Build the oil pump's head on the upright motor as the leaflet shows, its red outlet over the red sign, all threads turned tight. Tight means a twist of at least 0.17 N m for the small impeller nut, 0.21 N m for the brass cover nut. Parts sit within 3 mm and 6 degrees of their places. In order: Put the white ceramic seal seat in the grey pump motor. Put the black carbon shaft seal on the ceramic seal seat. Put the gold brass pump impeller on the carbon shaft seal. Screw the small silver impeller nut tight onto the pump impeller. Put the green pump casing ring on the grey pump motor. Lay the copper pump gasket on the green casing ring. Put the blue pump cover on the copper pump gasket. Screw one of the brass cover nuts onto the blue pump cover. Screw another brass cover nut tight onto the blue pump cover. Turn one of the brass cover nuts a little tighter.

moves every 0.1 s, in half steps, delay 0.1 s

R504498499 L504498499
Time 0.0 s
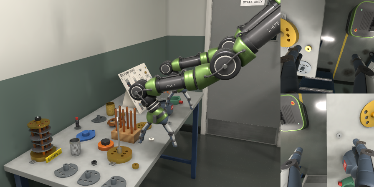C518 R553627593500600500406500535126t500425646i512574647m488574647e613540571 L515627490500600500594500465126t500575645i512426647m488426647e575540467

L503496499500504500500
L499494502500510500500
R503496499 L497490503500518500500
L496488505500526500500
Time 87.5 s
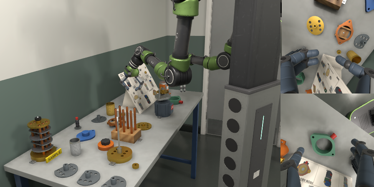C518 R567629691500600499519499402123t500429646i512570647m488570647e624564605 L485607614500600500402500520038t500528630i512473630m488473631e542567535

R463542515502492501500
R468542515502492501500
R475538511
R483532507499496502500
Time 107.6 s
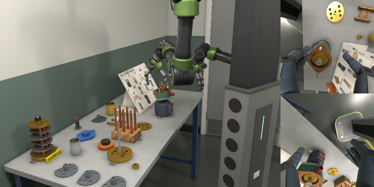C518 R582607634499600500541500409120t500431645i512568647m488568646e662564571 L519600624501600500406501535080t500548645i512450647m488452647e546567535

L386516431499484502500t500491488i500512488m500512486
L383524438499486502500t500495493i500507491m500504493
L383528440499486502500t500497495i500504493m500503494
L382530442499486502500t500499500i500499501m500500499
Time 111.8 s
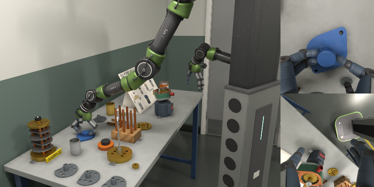C518 R582607634500600500541500409120t500431645i512568647m488568646e662564571 L420655567500600500400500507040t500529630i512472631m488472631e508557539

Lt500497500m500505500
Lt500497498i500504499m500502499
Lt500490495i500509497m500507497
Lt500484492i500513495m500511495
L503494499t500485492
L504480501t500485492i500513495m500512495
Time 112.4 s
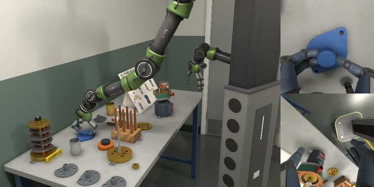C518 R582607634500600500541500409120t500431645i512568647m488568646e662564571 L420655567500600500400500507034t500525629i512474630m488475630e508557539

L508462503499500502500t500483491i500514494m500513494
L523442518i500515494m500514494
L548432533
L574424550500498500500
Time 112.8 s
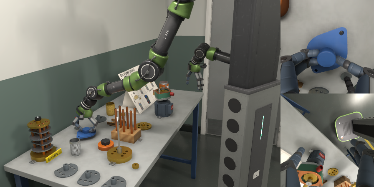C518 R582607634500600500541500409120t500431645i512568647m488568646e662564571 L422649569500600500400500507033t500525629i512474631m488475630e512559537

L589424561
L598428568
L601434571500498500500
L603440572501498498500
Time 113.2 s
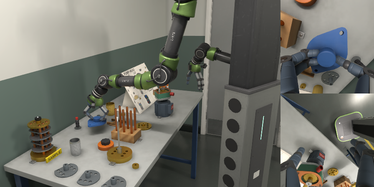C518 R582607634500600500541500409120t500431645i512568647m488568646e662564571 L437637579500600500400500506033t500525629i512474631m488475630e527564535

L604442574501498498500
L604442574501498498500
L605442572
L605442572501498498500
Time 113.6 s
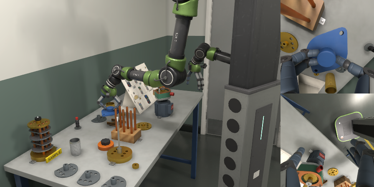C518 R582607634500600500541500409120t500431645i512568647m488568646e662564571 L455628592500600500400500505033t500525629i512474631m488475630e536566534

L605444572
L604444574501498498500
L604444574
L604442574501498498500
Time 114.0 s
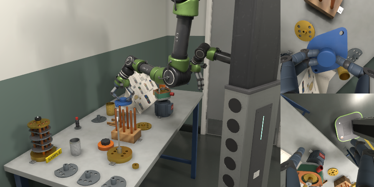C518 R582607634500600500541500409120t500431645i512568647m488568646e662564571 L474619605500600500400500504033t500525629i512474631m488475630e540567533

L604442574501498498500
L604442574
L604444574501498498500
L604446574
